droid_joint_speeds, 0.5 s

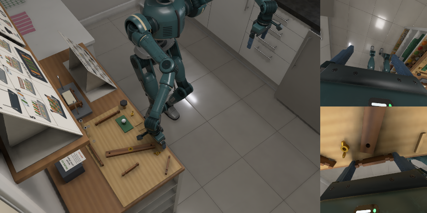R joints 87 2 117 63 84 74 27, 501 -457 29, 0 17 -99, -100 2 0, 105. L joints 129 26 -119 65 124 -97 32, 540 209 391, 0 0 -100, 0 -100 0, 110. Torso joints 406. Base. Camera 1082 -952 1403, -44 39 -81, 65 76 1

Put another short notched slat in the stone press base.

[0.07, -0.03, -0.03, 0.09, -0.02, 0.04, -0.06, 0.15, 0.00, 0.00, 0.00, 0.00, 0.00, 0.00, 0.00, 0.00, 0.000, 0.000, 0.000, 0.000]
